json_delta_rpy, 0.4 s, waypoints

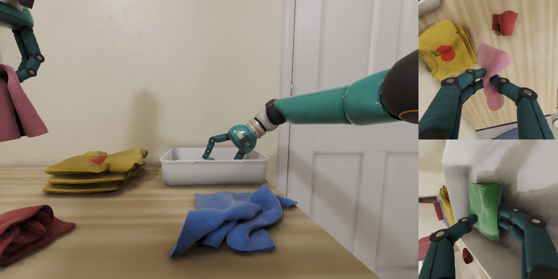R 724 -10 826, 13 76 -64, -4 -64 -77, 36, tips 0 -27 146, 12 26 147, -12 26 147. L 519 367 1035, 1 -1 -100, -94 34 -1, 4, tips 0 11 143, 12 -10 145, -12 -11 146. Base. Head 0 6. Camera 185 0 950, 99 0 -10, 0 -100 0

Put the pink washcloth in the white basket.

{"right": {"position": {"x": -6.0, "y": -40.3, "z": 15.7}, "rotation": {"roll": -3.3, "pitch": 0.0, "yaw": 0.0}, "thumb": {"thumb_x": 0.0, "thumb_y": -0.3, "thumb_z": 0.1}, "index": {"index_x": 0.0, "index_y": 0.3, "index_z": 0.1}, "middle": {"middle_x": 0.0, "middle_y": 0.6, "middle_z": -0.1}}, "left": {"position": {"x": -0.1, "y": 0.0, "z": 0.1}, "rotation": {"roll": 0.0, "pitch": 0.0, "yaw": 0.1}, "grip": 0.00, "thumb": {"thumb_x": 0.0, "thumb_y": -11.5, "thumb_z": -5.7}, "index": {"index_x": 0.0, "index_y": 8.9, "index_z": -3.9}, "middle": {"middle_x": 0.0, "middle_y": 11.1, "middle_z": -4.4}}, "base": {"forward": 0.1, "left": -0.1, "turn_left": 0.0}}
